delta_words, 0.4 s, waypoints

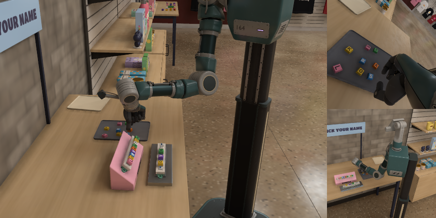R -119 633 1227, 0 100 -2, 15 2 99, 11, tips 18 29 106, 17 65 108, 6 44 74, -10 40 66, -21 39 59. Base. Camera 678, 1 41 91, 100 -2 0

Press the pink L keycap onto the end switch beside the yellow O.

R left 104 down 24 near 6 tipnear 1 cw 30 tipleft 1 open 1t500501500i500500500m500500500r500500500l500500500 B500500500
